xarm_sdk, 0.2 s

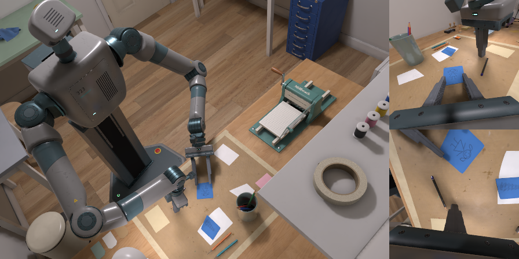R 522 -129 16, -8 -21 -97, 93 -37 0, 0. L 546 42 19, 55 -65 -52, -77 -64 0, 52. Base. Camera 1054 -315 1276, -46 37 -81, 78 60 -17
right.set_servo_cartesian([522.3, -128.5, 16.3, 179.9, 13.1, 68.4])
right.set_gripper_position(0)
left.set_servo_cartesian([546.4, 42.2, 19.0, 179.9, -58.4, -50.0])
left.set_gripper_position(344)
base.move(0.0, 0.0, 0.0)

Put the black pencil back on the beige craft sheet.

right.set_servo_cartesian([521.6, -128.3, 21.4, 179.9, 13.1, 68.7])
left.set_servo_cartesian([546.4, 42.3, 18.9, 179.7, -58.3, -49.9])
base.move(0.0, -0.1, 0.0)
